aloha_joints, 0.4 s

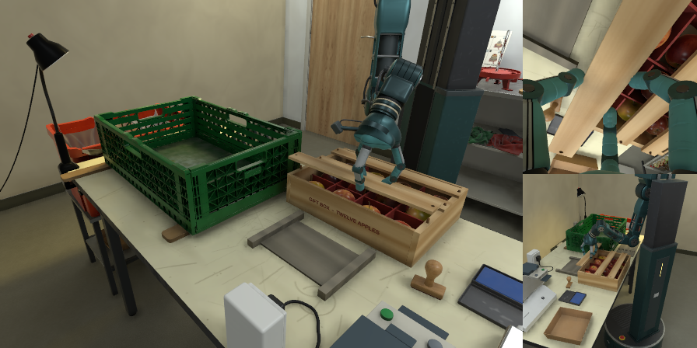R joints -76 4 121 -23 -90 -151, 207 335 159, 1 1 -100, -77 -64 -2, 55, tips 0 -41 152, 29 17 151, -29 17 151. Torso joints 712. Base. Camera 502 1022 532, -5 -89 -45, -100 5 0
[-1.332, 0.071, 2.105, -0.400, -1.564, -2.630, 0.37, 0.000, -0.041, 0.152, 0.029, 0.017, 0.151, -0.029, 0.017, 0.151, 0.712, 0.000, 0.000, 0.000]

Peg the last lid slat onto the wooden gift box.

[-1.378, -0.048, 2.116, -0.429, -1.496, -2.548, 0.27, 0.000, -0.029, 0.150, 0.028, 0.009, 0.150, -0.027, 0.009, 0.149, 0.712, 0.000, 0.000, 0.000]
